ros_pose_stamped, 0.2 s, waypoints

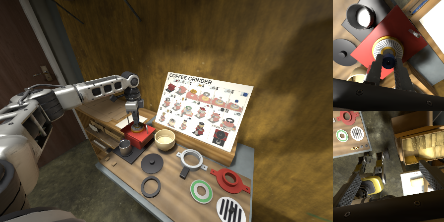R 301 -279 542, 0 0 -100, 0 -100 0, 110. L 475 433 169, 0 0 -100, 86 52 0, 22. Base. Camera 117 45 549, 72 43 -54, 51 -86 0
right_pose: {position: {x: 0.3006, y: -0.2786, z: 0.5416}, orientation: {x: 1.000, y: 0.000, z: 0.000, w: 0.000}}
right_gripper: {position: 0.1100}
left_pose: {position: {x: 0.4748, y: 0.4334, z: 0.1689}, orientation: {x: -0.491, y: -0.871, z: 0.000, w: 0.000}}
left_gripper: {position: 0.0222}
base: {forward: 0.0000, left: 0.0000, turn_left: 0.000}

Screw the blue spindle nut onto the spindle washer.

right_pose: {position: {x: 0.3004, y: -0.2787, z: 0.5416}, orientation: {x: 1.000, y: 0.000, z: 0.000, w: 0.000}}
left_pose: {position: {x: 0.4750, y: 0.4333, z: 0.1649}, orientation: {x: -0.491, y: -0.871, z: 0.000, w: 0.000}}
left_gripper: {position: 0.0144}
base: {forward: -0.0007, left: 0.0000, turn_left: 0.001}
